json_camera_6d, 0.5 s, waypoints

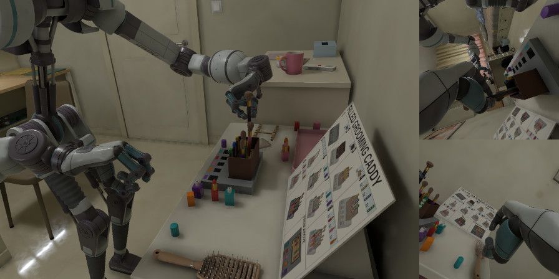R -150 107 647, 70 69 17, 68 -57 -47, 10, tips 24 37 134, 26 80 135, 9 54 93. L 123 -84 926, 20 70 -69, 98 -12 17, 0, tips 23 -43 153, 25 -71 155, 9 -54 83. Base. Camera 528, -7 -90 -44
{"right": {"position": [-0.150, 0.107, 0.647], "rotation": [0.226, -0.445, 0.867, 0.676, -0.569, -0.468], "gripper": 0.010, "thumb": [0.024, 0.037, 0.134], "index": [0.026, 0.080, 0.135], "middle": [0.009, 0.054, 0.093]}, "left": {"position": [0.123, -0.084, 0.926], "rotation": [-0.030, 0.708, 0.706, 0.978, -0.124, 0.166], "gripper": 0.000, "thumb": [0.023, -0.043, 0.153], "index": [0.025, -0.071, 0.155], "middle": [0.009, -0.054, 0.083]}, "base": [0.000, 0.000, 0.000]}

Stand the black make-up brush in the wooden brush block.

{"right": {"position": [-0.151, 0.107, 0.646], "rotation": [0.226, -0.445, 0.867, 0.676, -0.570, -0.468], "gripper": 0.010, "thumb": [0.024, 0.036, 0.134], "index": [0.026, 0.080, 0.135], "middle": [0.008, 0.054, 0.093]}, "left": {"position": [0.126, -0.055, 0.940], "rotation": [-0.028, 0.706, 0.708, 0.978, -0.128, 0.166], "gripper": 0.000, "thumb": [0.024, -0.046, 0.152], "index": [0.025, -0.066, 0.154], "middle": [0.009, -0.054, 0.083]}, "base": [0.000, -0.001, -0.001]}
